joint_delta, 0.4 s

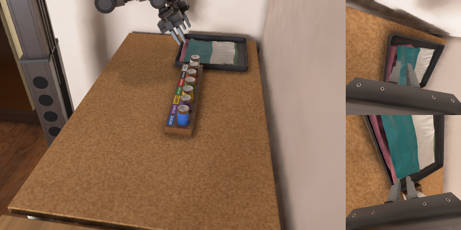R joints 67 -13 -110 72 -78 -46 107, 501 29 98, 48 -15 -86, 83 -24 50, 16. L joints 9 -1 5 98 -38 -76 107, 551 201 99, 48 -14 -87, 83 -25 50, 16. Torso joints 904. Base. Camera 306 -1279 677, 9 79 -61, 99 -12 0

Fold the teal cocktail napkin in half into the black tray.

R500496501494499502498524 L536610400483343562780524
